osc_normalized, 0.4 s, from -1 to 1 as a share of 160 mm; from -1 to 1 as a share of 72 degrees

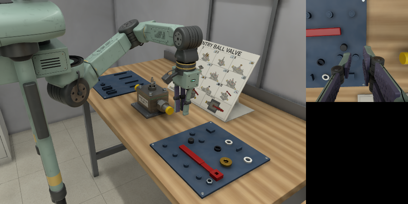R 549 -254 126, 0 1 -100, 3 100 1, 21. Base. Camera 73 -834 534, 46 76 -46, 85 -52 0

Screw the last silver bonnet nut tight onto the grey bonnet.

[-0.195, -0.615, -0.094, -0.001, -0.004, 0.139, 0.65, 0.000, 0.000, 0.000]
